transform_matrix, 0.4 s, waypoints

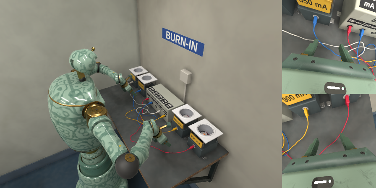R 416 -367 104, 52 1 -85, -1 -100 -1, 70. L 470 197 106, 53 -1 -85, -1 -100 1, 69. Base. Camera 2 -914 960, 35 73 -59, 88 -47 -5
right matrix: 0.855 -0.007 0.519 0.416 -0.012 -1.000 0.006 -0.367 0.519 -0.011 -0.855 0.104; gripper: 0.070
left matrix: 0.846 -0.005 0.533 0.470 -0.001 -1.000 -0.009 0.197 0.533 0.007 -0.846 0.106; gripper: 0.069
base: 0.000 0.000 0.000

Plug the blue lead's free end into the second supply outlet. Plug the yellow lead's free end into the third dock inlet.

right matrix: 0.857 -0.008 0.515 0.403 -0.012 -1.000 0.005 -0.377 0.515 -0.010 -0.857 0.103
left matrix: 0.856 0.001 0.517 0.431 0.000 -1.000 0.002 0.287 0.517 -0.002 -0.856 0.103
